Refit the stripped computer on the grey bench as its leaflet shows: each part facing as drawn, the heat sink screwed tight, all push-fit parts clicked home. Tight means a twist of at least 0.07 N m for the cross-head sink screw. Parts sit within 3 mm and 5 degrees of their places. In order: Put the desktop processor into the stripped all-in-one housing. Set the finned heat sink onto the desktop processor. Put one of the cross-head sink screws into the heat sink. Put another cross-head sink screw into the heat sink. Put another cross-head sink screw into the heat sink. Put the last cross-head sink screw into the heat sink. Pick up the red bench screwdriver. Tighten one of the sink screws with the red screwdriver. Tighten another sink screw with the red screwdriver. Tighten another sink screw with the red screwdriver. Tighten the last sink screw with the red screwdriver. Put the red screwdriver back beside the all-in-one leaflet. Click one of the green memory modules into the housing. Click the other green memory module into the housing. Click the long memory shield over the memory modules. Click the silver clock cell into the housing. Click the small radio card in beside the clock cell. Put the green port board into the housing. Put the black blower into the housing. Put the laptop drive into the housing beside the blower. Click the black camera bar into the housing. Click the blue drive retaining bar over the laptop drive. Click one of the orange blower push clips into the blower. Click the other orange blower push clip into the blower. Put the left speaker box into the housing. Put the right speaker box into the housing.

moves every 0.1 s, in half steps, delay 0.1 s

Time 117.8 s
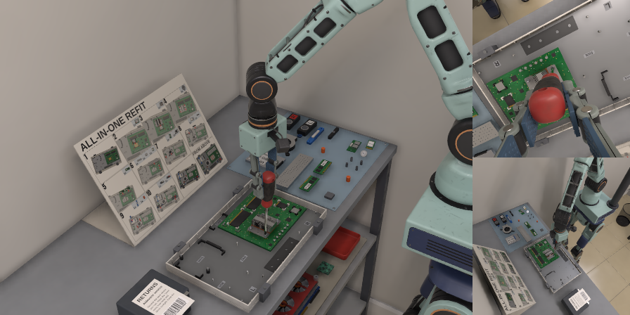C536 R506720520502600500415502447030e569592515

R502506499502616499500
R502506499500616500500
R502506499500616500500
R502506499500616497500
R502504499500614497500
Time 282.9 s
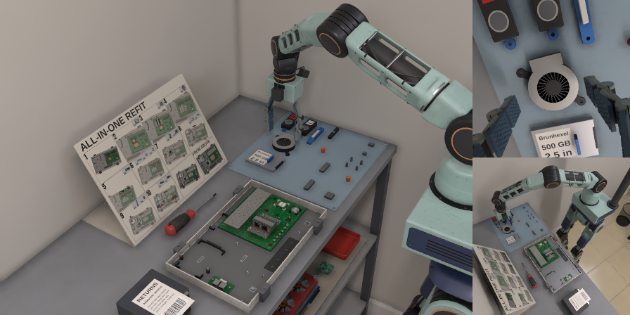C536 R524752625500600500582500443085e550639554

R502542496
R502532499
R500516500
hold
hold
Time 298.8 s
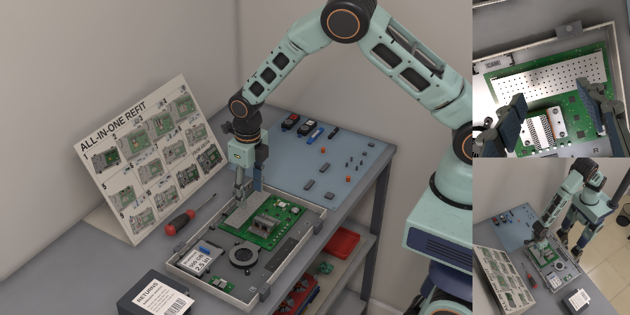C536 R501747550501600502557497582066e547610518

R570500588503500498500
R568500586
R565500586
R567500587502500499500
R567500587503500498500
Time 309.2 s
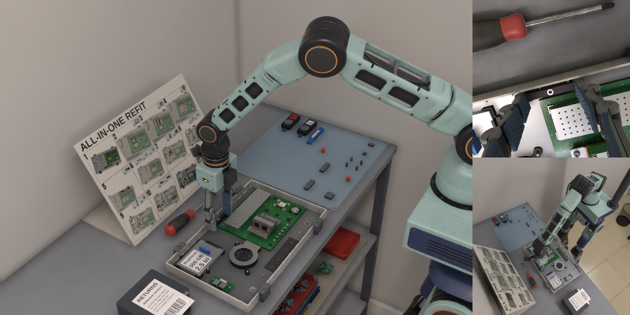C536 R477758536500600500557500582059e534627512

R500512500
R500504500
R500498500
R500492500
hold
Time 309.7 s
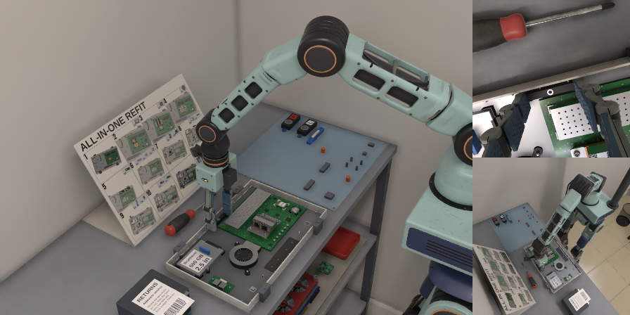C536 R477758536500600500557500582059e534627511

hold
R500492500500500500510
hold
hold
R500500500
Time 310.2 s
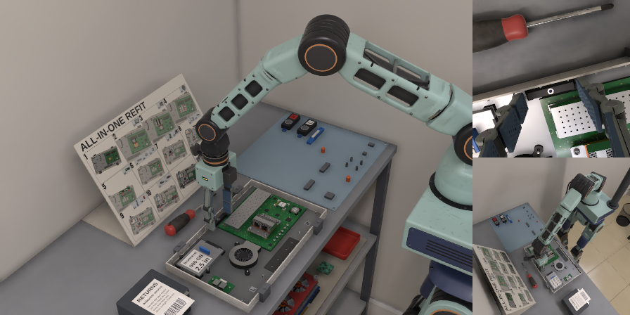C536 R477757536500600500557500582069e534626511

R500494500
R500480500
R500468500
R500466500
R500474500
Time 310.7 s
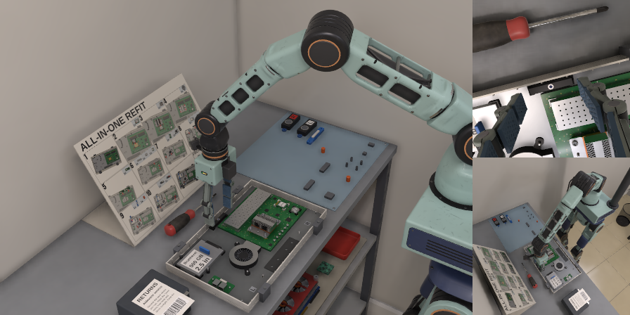C536 R477751536500600500557500582069e536622511

hold
hold
hold
hold
R516488521499488498460
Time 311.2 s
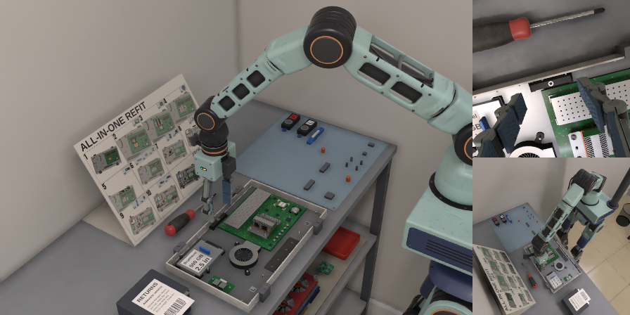C536 R477749536500600500557500582069e537622511

R533478543499476496460
R550482565499470496460
R558494576498464497464
R564500584498462497500
R564500587499462496500
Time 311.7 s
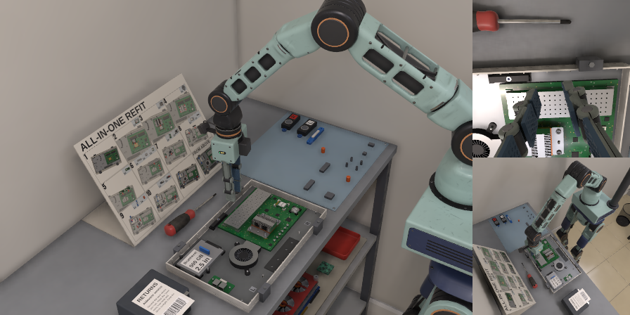C536 R490746554503600499530500595022e544617523

R561500584499462496500
R560500582499462496500
R564500584501462494500
R564500584501462494500
R563500583501462494500
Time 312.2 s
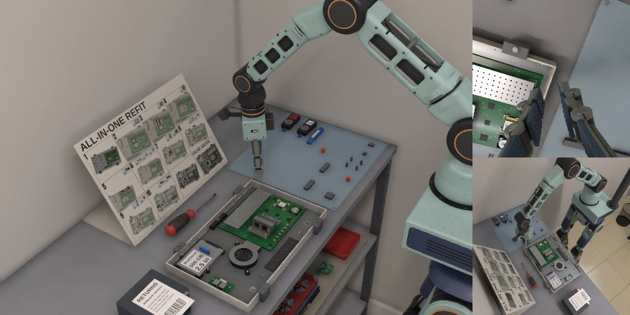C536 R507746577508600501494500600022e552616537

R563502583502462496500
R565502586502462496500
R561500584502462496500
R561500584502462496500
R563500583502462496500
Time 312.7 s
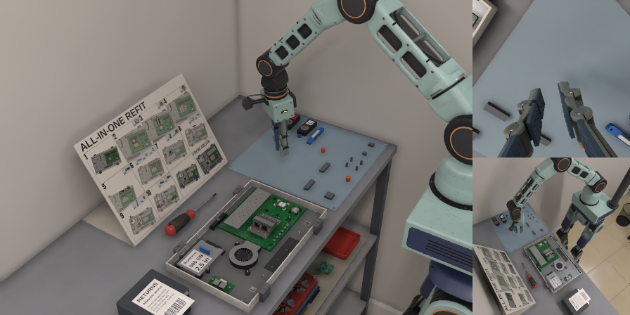C536 R524747600510599505458500591022e562618550

R561498584502462496500
R561498584502462496500e534510535
R563502583505462496500
R563502583505462496500
R559502581503464498500
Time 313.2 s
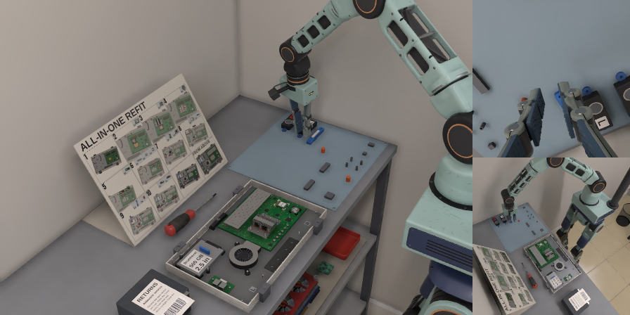C536 R541746623511599511429500570022e572621561

R553508573503466498500
R539520551503476498500
R519530525503490500500
R507524510
hold
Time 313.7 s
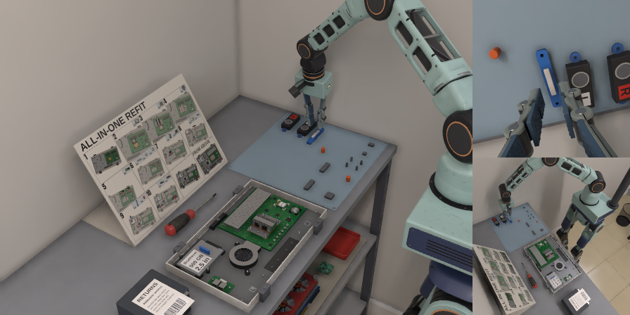C536 R550752635509599514417500556022e578626567

hold
hold
R500500500500498500500
R500500500
R500510500
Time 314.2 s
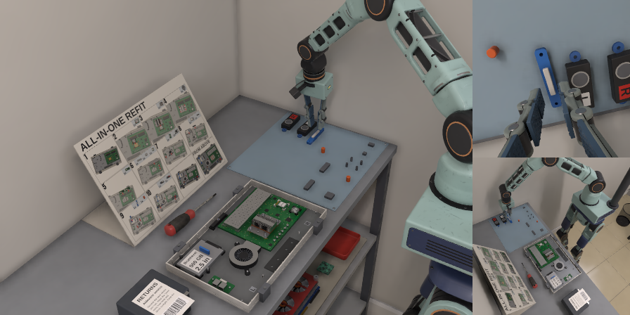C536 R550751635509598515417499556022e578626567

R499530498
R499542498
R500538500
R500526500
hold
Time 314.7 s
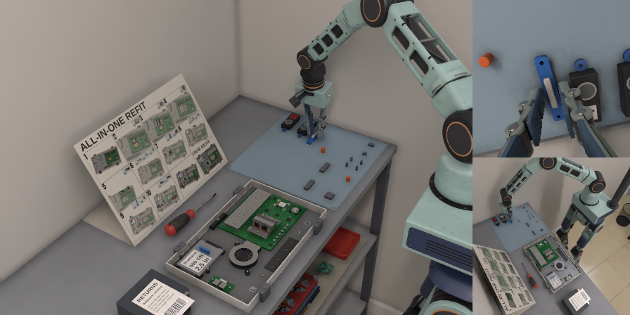C536 R550760634509598515417500556022e577632569

hold
R500500500
hold
R500500500500500500485
hold
hold
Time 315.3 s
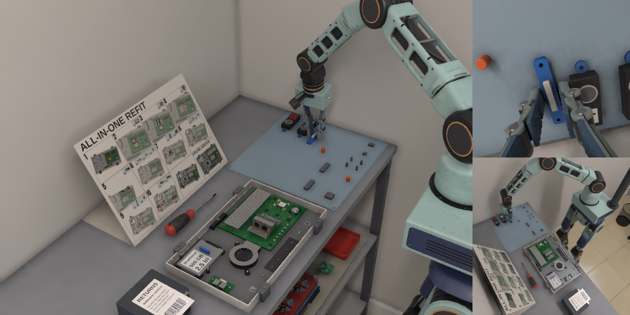C536 R550760635509598515417499556018e577632569

hold
hold
hold
R500482500
R500452500500502500500
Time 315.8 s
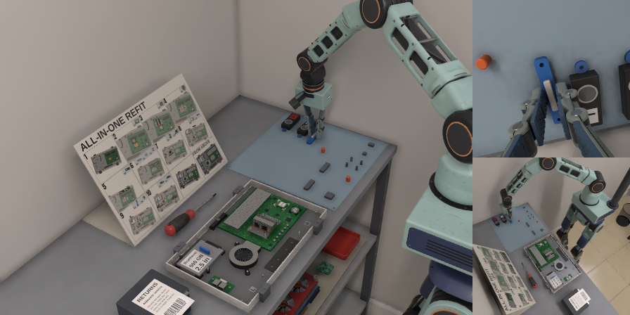C536 R550760634509598515417500556015e577631569

R492432486500510500500
R475432461499520498500
R457452437499526498500
R447480420499530498500
R440496412499530498500
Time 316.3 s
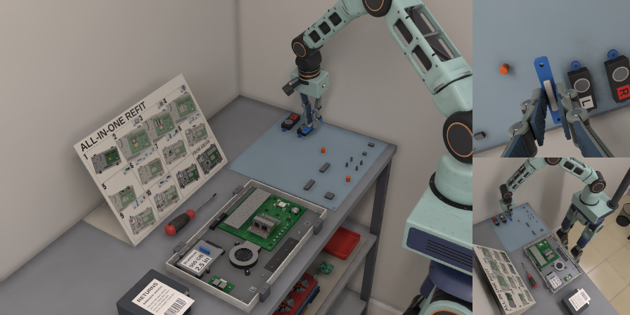C536 R543745625511598513427499568015e572619559

R439500410500528500500
R442500411500530500500
R442500411500530500500
R440500412497528500500
R439500410497528500500
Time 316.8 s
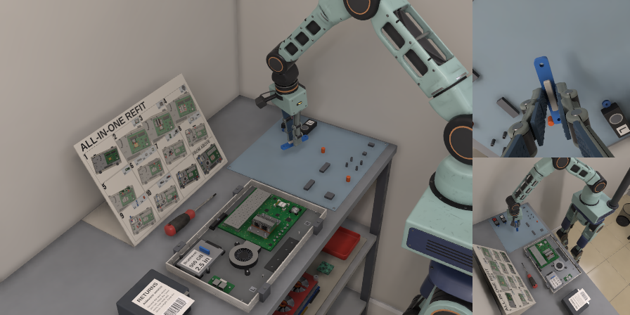C536 R527745600515598510449499586015e560616546

R440500412500530500500
R441502409500530500500
R442500411498528501500
R442500414498528501500
R442500411498530501500e462508451
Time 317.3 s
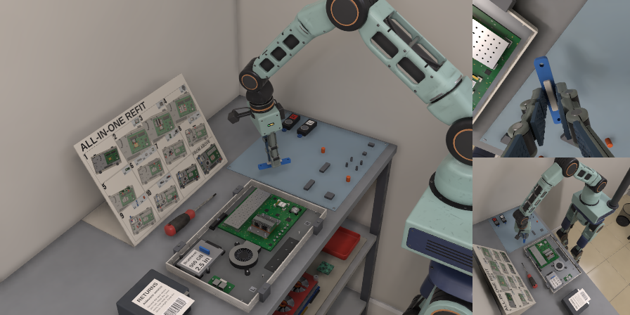C536 R511745575517598505474499597015e550616534

R441502409499530498500e464510449
R439500410500528500500
R440500412498528501500
R440500412498528501500
R441500409500530500500
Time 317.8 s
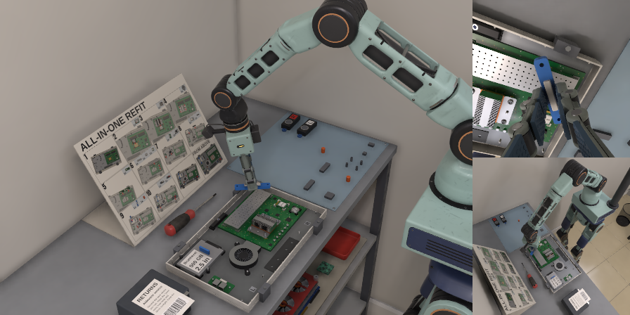C536 R495745551518598500502500600015e541619521

R442500411500530500500
R441500409498528501500
R442502411498528501500
R439500410498530501500
R441500409498530501500
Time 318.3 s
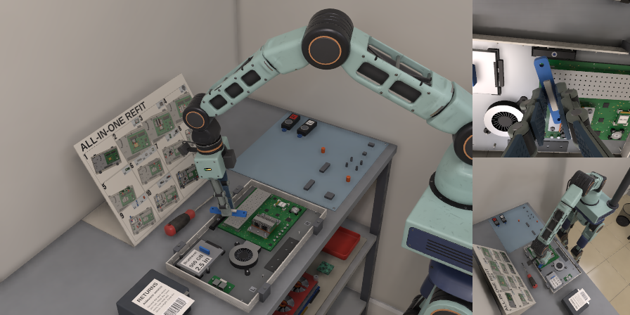C536 R479745526518598495529500596015e534626509

R441500409500530500500
R442502414501528502500
R445508418500526503500
R457518434498522501500
R474532462498512501500
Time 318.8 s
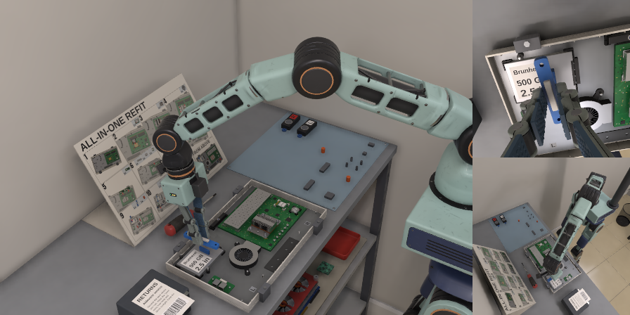C536 R463746503515598491554499584015e528636498

R489532486498506501500
R498516497
hold
hold
R500500500
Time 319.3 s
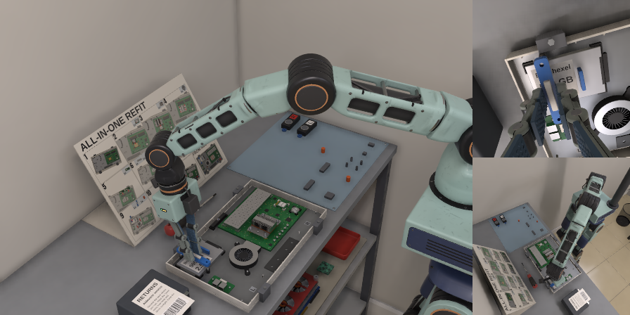C536 R461751499515598490557500582015e527640498

hold
R501502502
R503504500501498502500
R503512500
R500518500
R500520500
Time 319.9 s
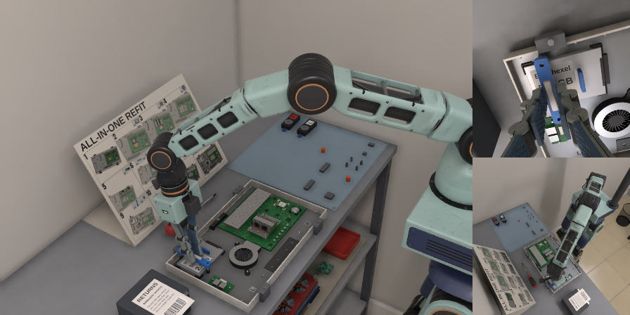C536 R462754500514599490556500583015e526640498

R500516500
R500510500
hold
hold
R500506500
R500512500
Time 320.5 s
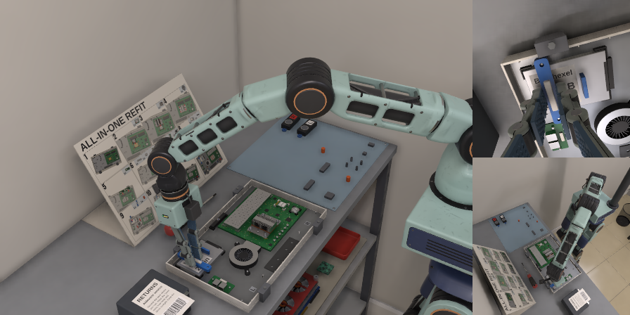C536 R461756500514599490556500583015e526642498

R500518500
R501524502
R500526500
R500522500
R502514499
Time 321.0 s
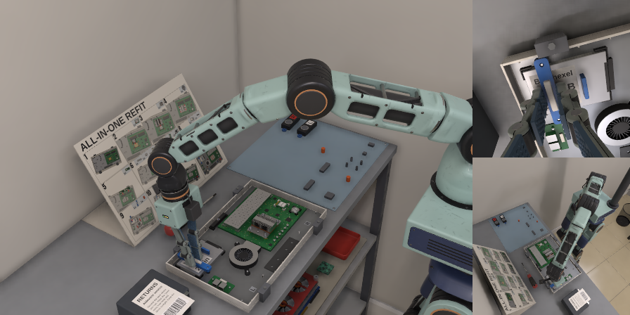C536 R461756500514599490556500583015e526643498

R502506499
R500500500
R500496500
R500494500
hold
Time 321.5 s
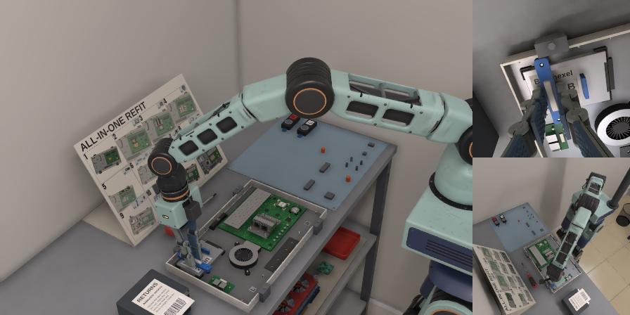C536 R461756500514599490556500583015e526642498

hold
R500494500500500500510
hold
hold
hold
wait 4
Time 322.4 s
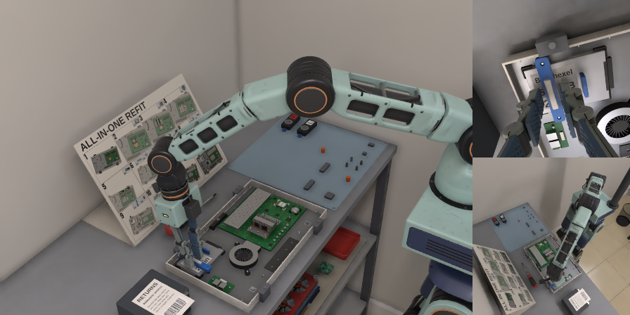C536 R461755499514599490556500583025e526641498

R505486504
R510456510
R526448528
R553468553501500502500
R569486571e533436523
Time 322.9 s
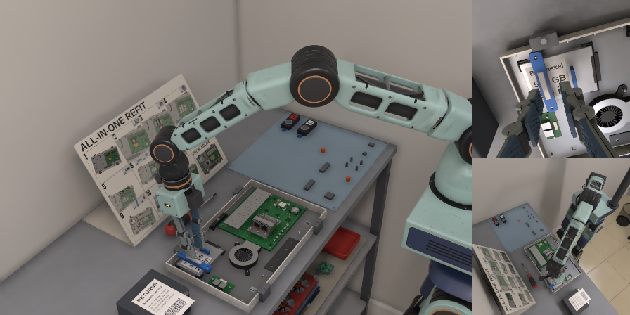C536 R466747504513599491556500583025e531630500

R574494577501500502500
R574498577503500500500
R575500576504500502500
R574500574
R574500574501500502500
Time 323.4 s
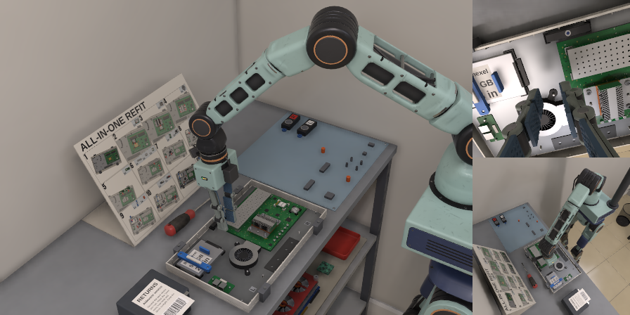C536 R486746525510599493557500582025e540616509

R574500577501500502500
R574500577504500502500
R574500577504500502500
R575500576
R575500576501500502500
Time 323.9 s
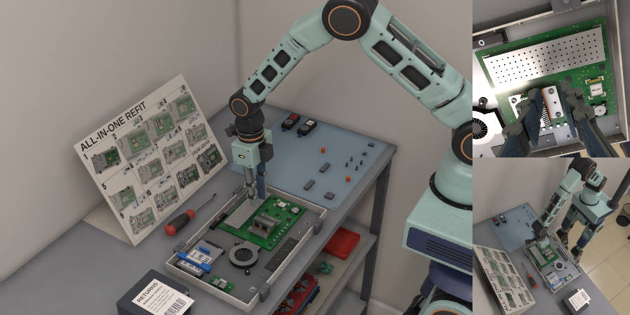C536 R506746545508600495557500582025e549609521

R575500576502500503500
R573498575504500502500
R573500575504500502500
R574500577
R575500576501500502500
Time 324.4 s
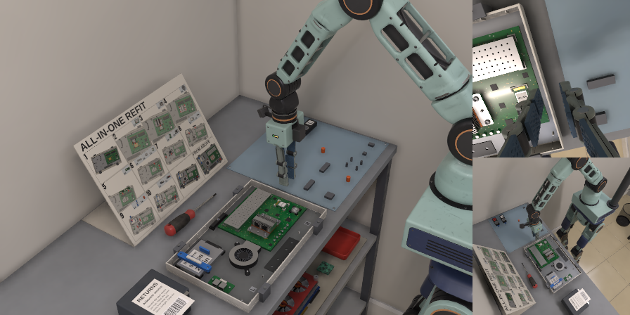C536 R527746566505600497556500583025e560606533

R575500576502500503500
R574500574
R574500574504502502500
R573500575
R574500574502500503500
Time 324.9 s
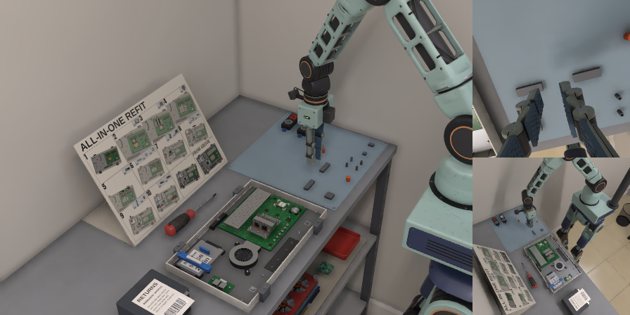C536 R547746587502600499557500582025e572605545

R572504571
R558514559503500500500
R535528536503500500500
R515528516
hold
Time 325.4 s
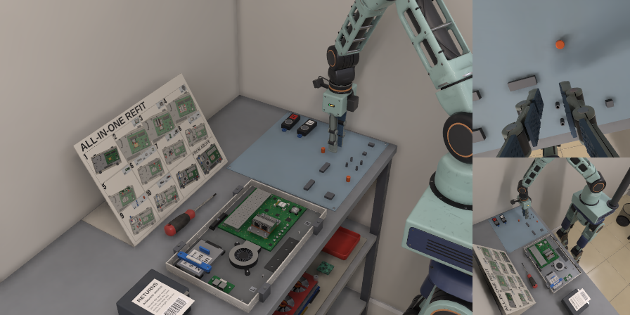C536 R562751602500600500557500582025e579610555

R500502500
hold
hold
R491500514e488508501
R480502530
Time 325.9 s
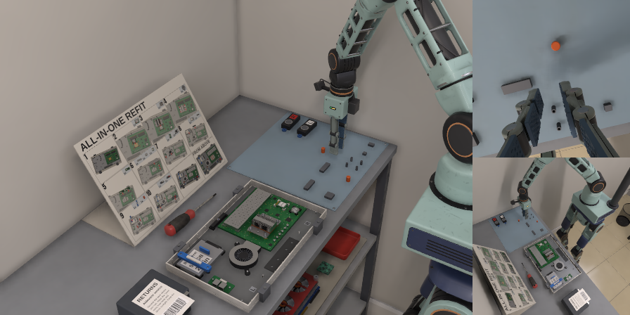C536 R562751602500600500557500582025e578610555

R472504539
R473504541
R475512537
R480522530
R489530518
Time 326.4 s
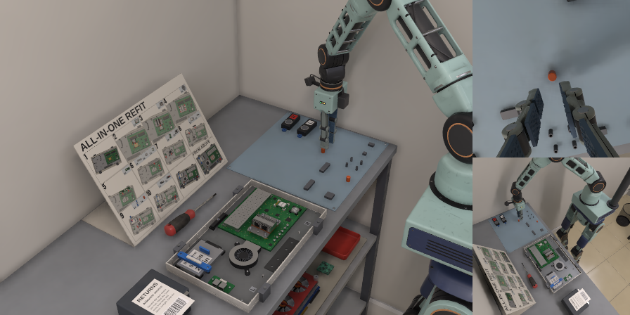C536 R555753613501600500557500582025e574618560

R496530505
R500520500
hold
hold
hold
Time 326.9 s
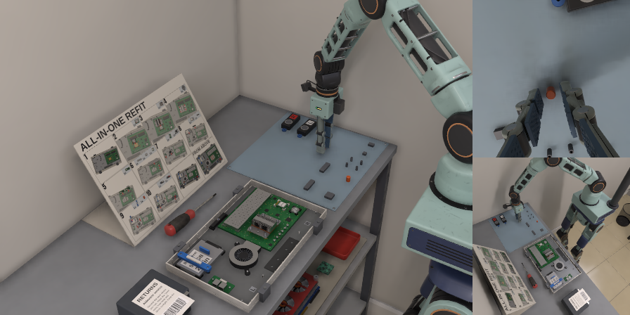C536 R554759614500600500557500582025e573621562

R500500500500500500475
hold
hold
hold
hold
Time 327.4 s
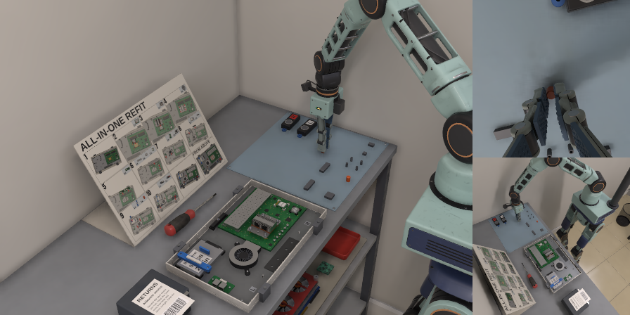C536 R554759614500600500557500582010e573621562

hold
R499482498
R498450497
R487434480
R467446450
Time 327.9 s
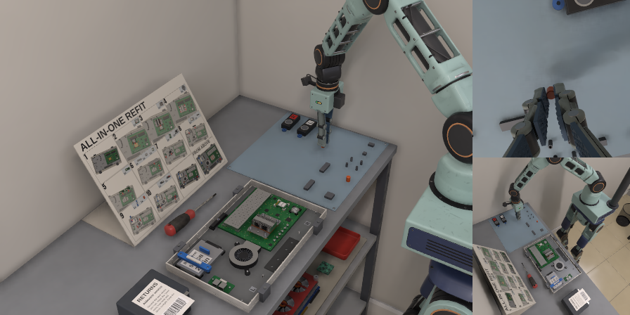C536 R553750612500600500557500582010e574615557

R450468428
R443486415
R439498410
R438500409
R438500409498500501500
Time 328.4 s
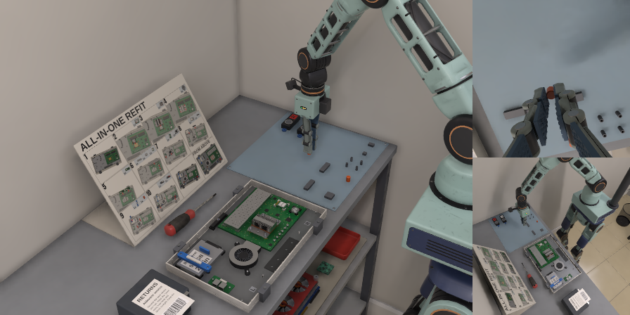C536 R537745590501600501557499582010e566607543

R439500410
R439500410
R438500409
R439500410
R438500409
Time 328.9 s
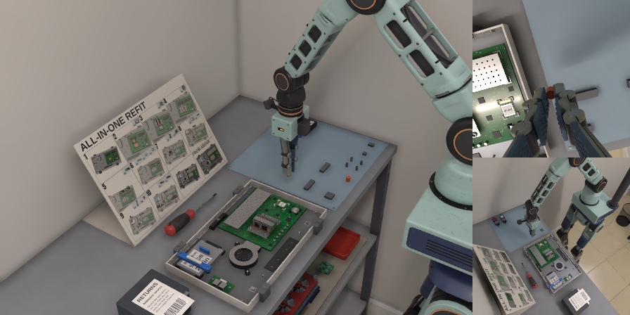C536 R521745565500600500557500582010e558605529

R440500408
R441500409
R439500410
R439500410
R438500409
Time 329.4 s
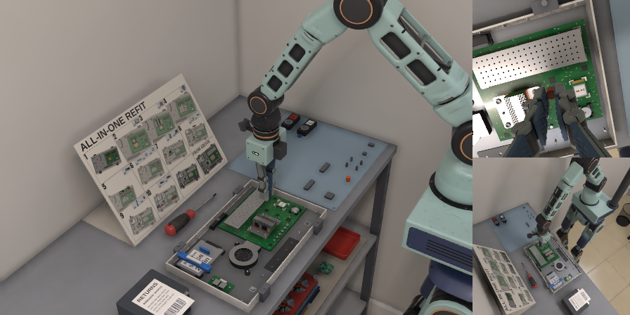C536 R504745540500600500557500582010e550606514

R439502410e474514439
R442504414e474516442
R443508415
R456520436
R475536464
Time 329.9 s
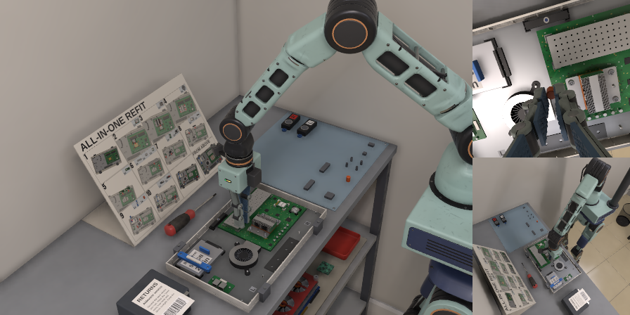C536 R489748517501600501557499582010e542611499

R490534487
R498518497
hold
hold
hold
